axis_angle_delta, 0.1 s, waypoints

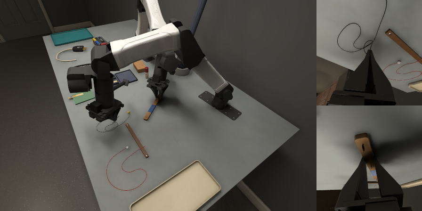R 249 90 864, 39 20 -90, -45 89 0, 17. L 487 106 902, 21 8 -97, -34 94 0, 1. Camera 624 506 1381, -46 -52 -72, -76 65 2

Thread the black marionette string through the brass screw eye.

right position: 0.0 0.0 0.0; rotation: -0.16 0.53 0.83 0.4; gripper: 1.2
left position: 0.0 0.0 0.7; rotation: -0.41 -0.91 0.00 0.3; gripper: 0.0
